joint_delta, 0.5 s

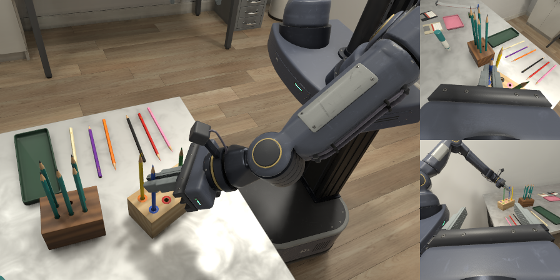R joints 23 34 1 107 62 81 34, 437 -126 256, 8 99 -7, 100 -8 2, 110. L joints 33 42 7 85 62 31 63, 641 339 144, 71 -42 -56, -50 -86 0, 6. Torso joints 538. Camera 711 698 628, -29 -64 -71, -94 31 11

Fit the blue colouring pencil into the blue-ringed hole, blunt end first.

L504505503499503499493515
